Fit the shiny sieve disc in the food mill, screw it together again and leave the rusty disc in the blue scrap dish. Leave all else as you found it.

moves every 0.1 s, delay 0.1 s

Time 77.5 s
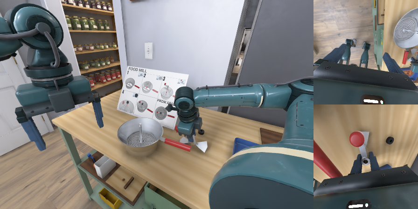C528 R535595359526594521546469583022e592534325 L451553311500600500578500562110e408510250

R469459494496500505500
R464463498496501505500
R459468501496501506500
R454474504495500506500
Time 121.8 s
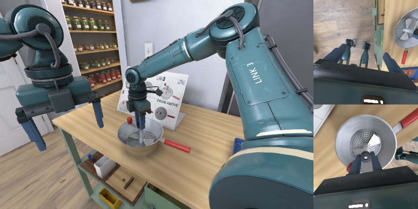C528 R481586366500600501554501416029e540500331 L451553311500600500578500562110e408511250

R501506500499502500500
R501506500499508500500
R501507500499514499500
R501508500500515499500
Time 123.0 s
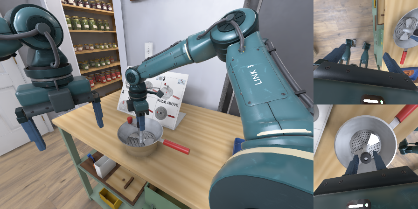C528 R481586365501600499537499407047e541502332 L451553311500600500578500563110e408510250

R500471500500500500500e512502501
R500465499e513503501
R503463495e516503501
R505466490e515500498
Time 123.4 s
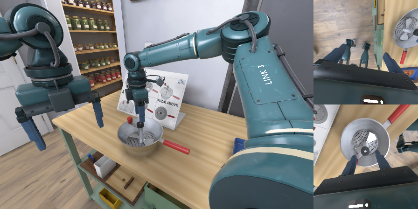C528 R482573365500600499537499407055e546503333 L451552311500600500578500562110e409510250

R506474488e512496495
R507482488
R506488491
R504493494
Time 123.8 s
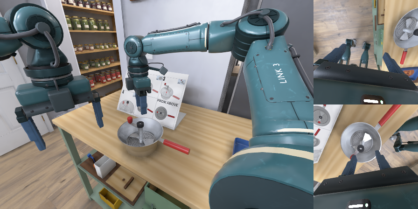C528 R485562360500600499537499407055e552501331 L451552311500600500578500562110e409510250

R501497497
hold
hold
hold
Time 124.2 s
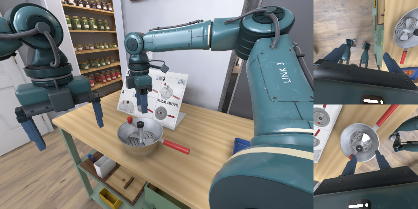C528 R485561359501600499537499407055e553501330 L451552311500600500578500562110e409510250

hold
hold
hold
hold
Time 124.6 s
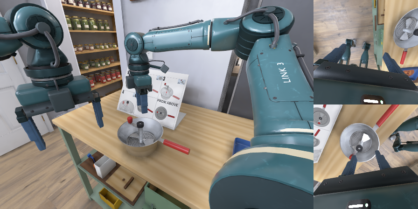C528 R485561359501600499537499407055e553501330 L451552311500600500578500562110e409510250

hold
hold
hold
hold
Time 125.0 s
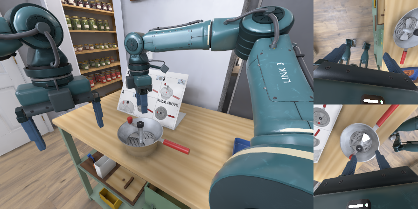C528 R485561359501600499537499407055e553501330 L451552311500600500578500562110e409510250

done
